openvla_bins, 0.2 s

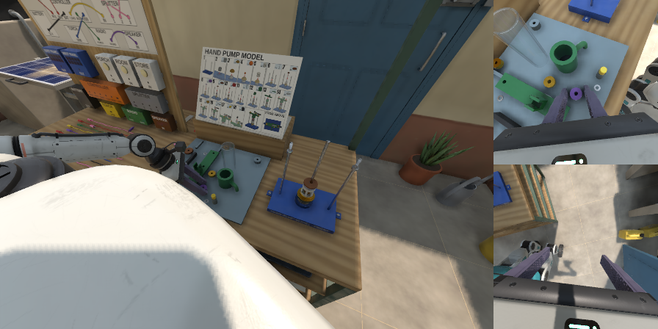R 459 242 19, 0 70 71, 71 50 -49, 128. L -165 84 653, 49 53 69, 21 70 -69, 42. Base. Head 45 46. Camera 551, 0 -70 -71

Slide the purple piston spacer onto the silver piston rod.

128 128 128 128 128 128 255 128 128 128 128 128 128 3 128 128 128 128 128
